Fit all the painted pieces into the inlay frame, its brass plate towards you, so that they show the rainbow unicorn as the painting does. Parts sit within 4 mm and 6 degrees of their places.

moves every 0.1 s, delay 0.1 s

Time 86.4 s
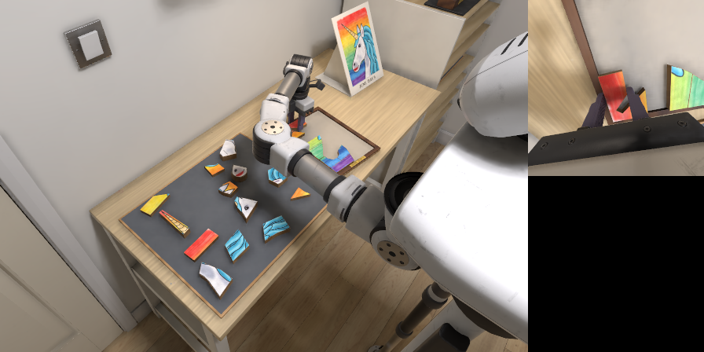C547 R530704497499600498564500423037e506643410

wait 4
R500500500500500500514
R500500500500500500504
hold
hold
hold
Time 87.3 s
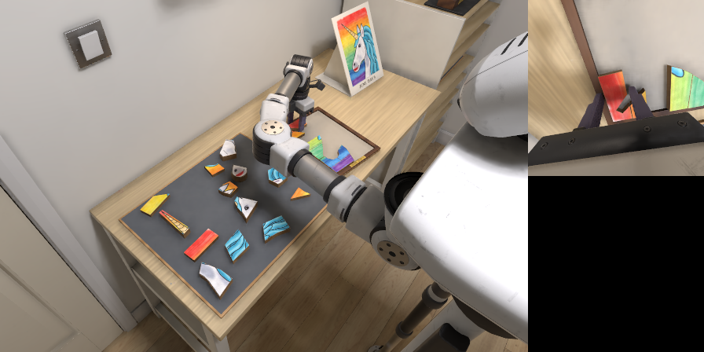C547 R530704497499600498564500423051e506643410

hold
hold
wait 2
R500499500
R500496500
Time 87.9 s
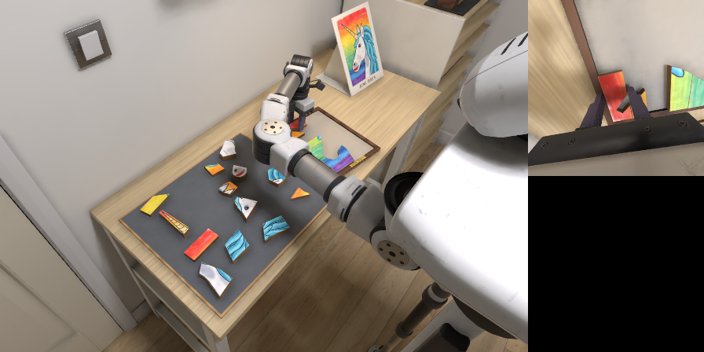C547 R530704497499600498564500423041e506643410

R500489500
R499483499
R496480497500501500500
R492482494500503500540
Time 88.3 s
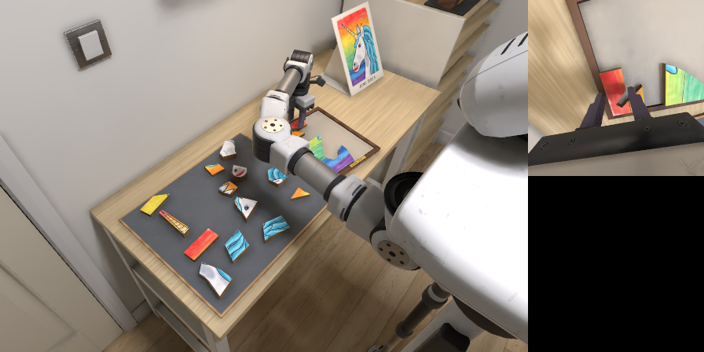C547 R530699497499600499564500423041e505641410

R485488488500505500540
R476493481500507500540
R467497473500510500540
R459499467500513500540
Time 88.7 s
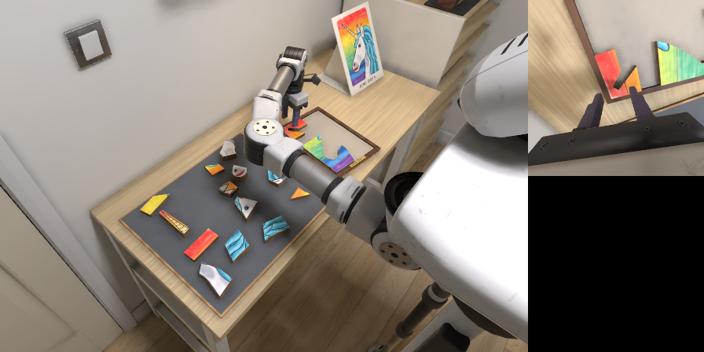C547 R522694491498600499557500418054e501638405

R452500461499516500536
R448500458499517499500e472503453
R445500455500518499500e474504452
R444500454500518500500e477505449
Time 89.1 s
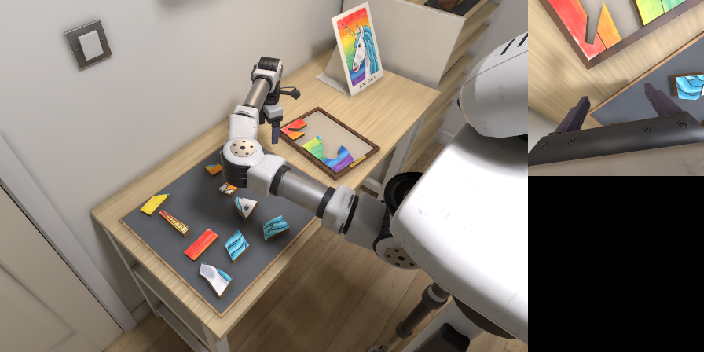C547 R502694475499600499537499407097e489638388

R444499454500518500500e482500453
R445500455499518500500e486499455
R444500455499518500500e489501456
R444500455500518500500
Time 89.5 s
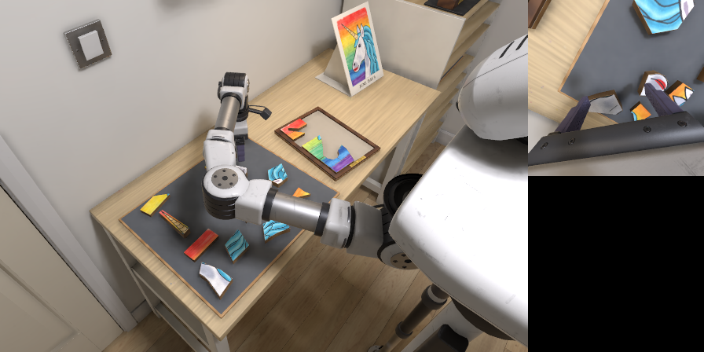C547 R479694456499600498512499401097e481639368

R444501454500518500500
R444500455500518500500
R444500455500518500500
R445501455500518500500
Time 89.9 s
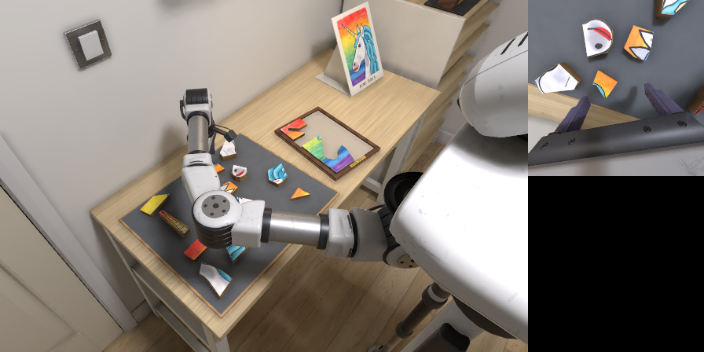C547 R456694438499600499487499401097e478639351

R446502456499517500500
R449503459499517500500
R456505464500515500500
R464506470500512500500
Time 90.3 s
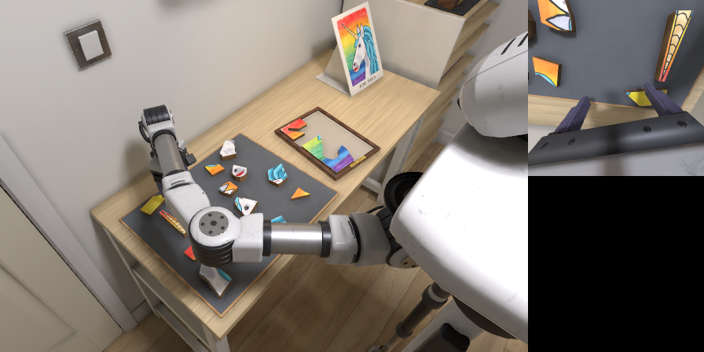C547 R435695421500600498463499407097e478640342

R473506478500509501500
R481505485500506501500
R490504491
R495502496500501500500
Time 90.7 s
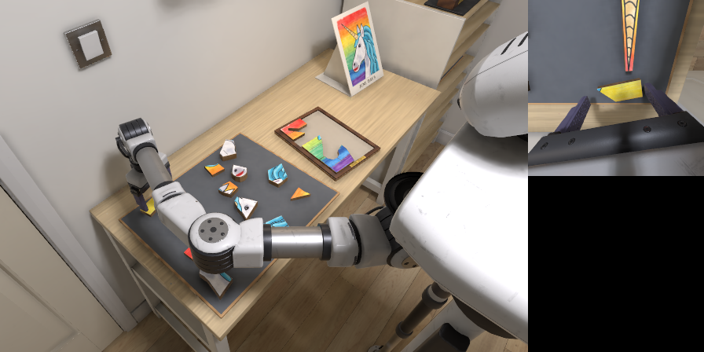C547 R424697412500600499453499412097e478641339

hold
hold
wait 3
R500501500
R500502500
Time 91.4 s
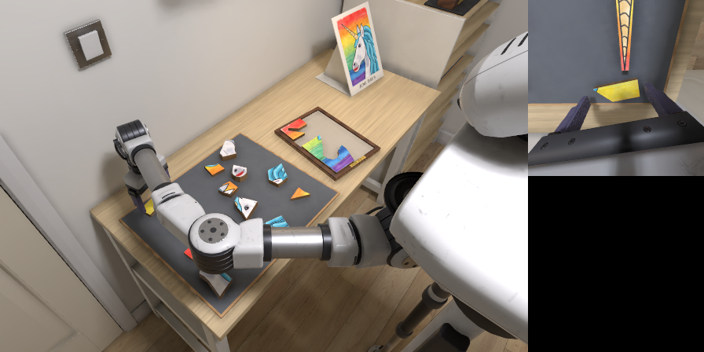C547 R424698412500600499452499412097e478641339

R500505500500501500500
R500508500
R500510500
R500510500
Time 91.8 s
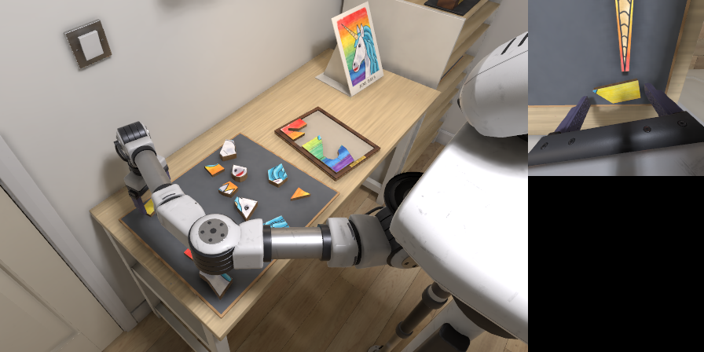C547 R424699412500600499452499413097e478642339

R500510500
R500509500
R500506500
hold
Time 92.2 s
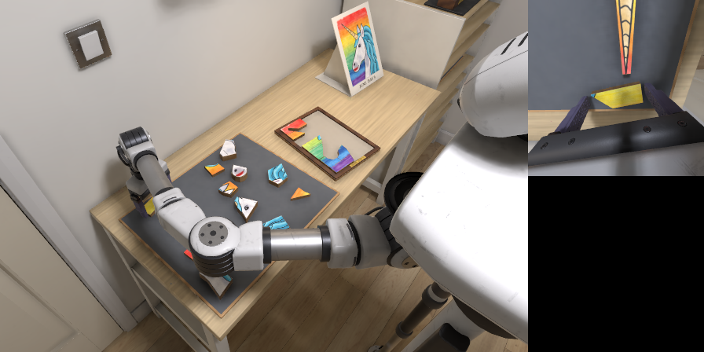C547 R424703412500600499452499413097e478644339

hold
R500500500500500500460
R500500500500500500460
R500500500500500500460
hold
R500500500500500500460
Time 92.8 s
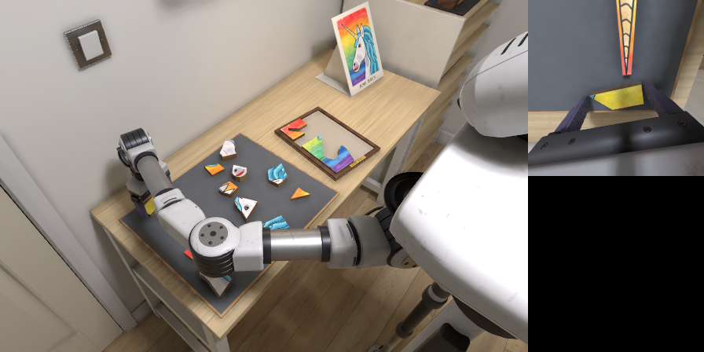C547 R424704412500600499452499413091e478644339

R500500500500500500490
R500500500500500500490
R500500500500500500490
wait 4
R500498500
R500496500
R500490500
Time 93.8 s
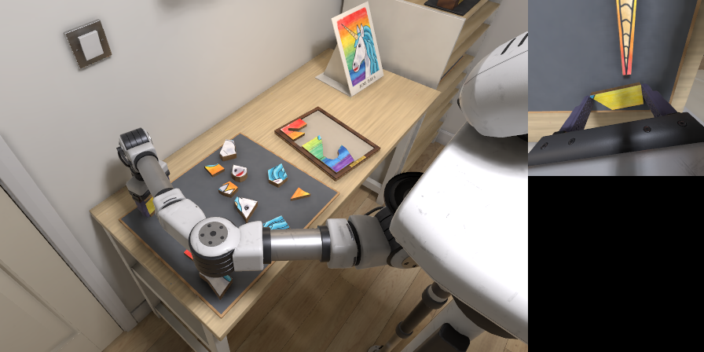C547 R424704412500600499452499413086e478644339

R500485500
R503481502
R508482505500501500500
R517487510500502500500
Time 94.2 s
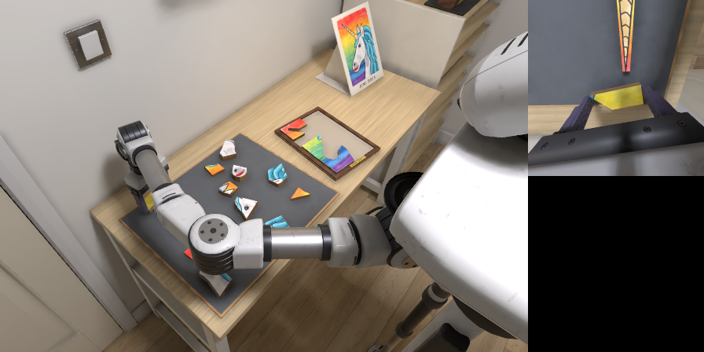C547 R425698412499600499452499413086e478641339

R525493515500502500500
R536497521500503500500
R544499526500504499500e500504502
R553499531500505499500
